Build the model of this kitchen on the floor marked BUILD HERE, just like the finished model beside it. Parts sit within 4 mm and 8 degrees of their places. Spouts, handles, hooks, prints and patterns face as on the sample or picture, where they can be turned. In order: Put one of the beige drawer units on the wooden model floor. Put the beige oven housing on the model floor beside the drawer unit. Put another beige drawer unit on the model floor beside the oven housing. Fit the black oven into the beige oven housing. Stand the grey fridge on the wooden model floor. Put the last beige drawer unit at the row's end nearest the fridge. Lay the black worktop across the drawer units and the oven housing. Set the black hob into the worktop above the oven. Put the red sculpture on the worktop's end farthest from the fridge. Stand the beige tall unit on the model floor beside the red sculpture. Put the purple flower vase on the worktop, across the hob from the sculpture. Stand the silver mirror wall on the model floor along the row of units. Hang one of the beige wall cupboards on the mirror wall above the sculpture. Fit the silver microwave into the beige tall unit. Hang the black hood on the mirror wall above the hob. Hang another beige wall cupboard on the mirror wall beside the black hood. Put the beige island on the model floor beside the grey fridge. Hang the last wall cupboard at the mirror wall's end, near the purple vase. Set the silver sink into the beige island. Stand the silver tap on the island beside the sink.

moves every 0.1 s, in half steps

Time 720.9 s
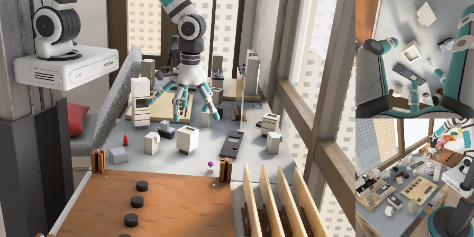C522 R512598507500600500549500587107t500434647i613463629m535548647r465548647l387463629e443463530

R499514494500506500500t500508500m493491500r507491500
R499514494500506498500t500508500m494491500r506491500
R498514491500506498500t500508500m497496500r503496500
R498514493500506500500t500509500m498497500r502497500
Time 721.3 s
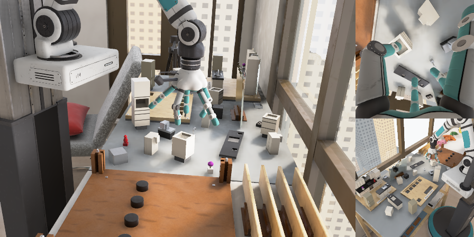C522 R512601506500600500553500585085t500444647i613463629m528538647r472538647l387463629e446464529

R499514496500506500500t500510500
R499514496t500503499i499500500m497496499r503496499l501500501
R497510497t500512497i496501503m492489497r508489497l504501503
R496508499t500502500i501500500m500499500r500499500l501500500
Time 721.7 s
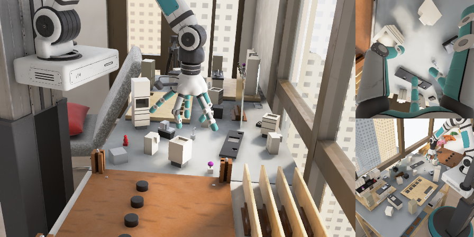C522 R512604505500600500555500584073t500452646i611464630m525535646r475535646l388463630e448466528

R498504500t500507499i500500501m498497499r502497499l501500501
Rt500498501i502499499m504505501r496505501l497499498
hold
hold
